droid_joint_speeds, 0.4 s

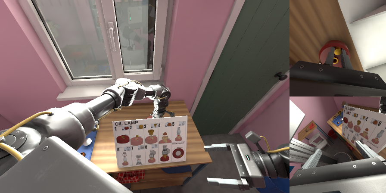R joints 53 46 -50 130 -63 18 -100, 347 -91 1136, -26 81 -53, 96 15 -24, 110. L joints 71 12 -103 49 -66 -3 -147, 604 193 851, 0 0 -100, -100 9 0, 21. Torso joints 874. Base. Camera 122 39 1575, 64 35 -68, 48 -88 0

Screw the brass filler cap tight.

[0.00, 0.00, 0.00, 0.00, 0.00, 0.00, 0.00, 0.00, 0.02, -0.01, -0.07, 0.01, 0.03, 0.05, -0.19, 1.00, 0.000, 0.000, 0.000, 0.000]
